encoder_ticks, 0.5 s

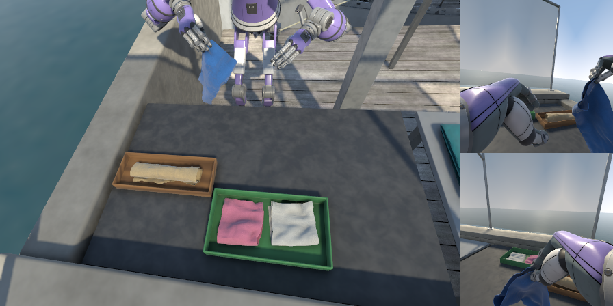R joints 97 44 -39 111 60 -68 61, 589 -91 1153, 25 59 -77, 95 0 31, 0, tips 12 38 125, 21 49 125, 5 52 127, -12 47 122. L joints 51 44 -8 123 63 -48 40, 543 136 1061, 31 -74 -59, -88 0 -47, 49, tips 14 -15 124, 21 -79 125, 4 -79 125, -13 -80 122. Torso joints 394. Base. Camera 1306 142 1647, -51 -16 -85, -14 98 -11
3152,2553,1601,3314,2730,1273,2741,0,12,38,125,21,49,125,5,52,127,-12,47,122,2630,2553,1960,3447,2759,1503,2502,49,14,-15,124,21,-79,125,4,-79,125,-13,-80,122,394,0,0,2048

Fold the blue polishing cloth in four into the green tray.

3152,2553,1601,3314,2730,1273,2741,0,19,69,110,19,30,117,5,41,121,-12,47,122,2590,2488,1974,3485,2653,1510,2596,51,15,-13,124,21,-80,125,4,-80,125,-13,-80,122,394,0,0,2048
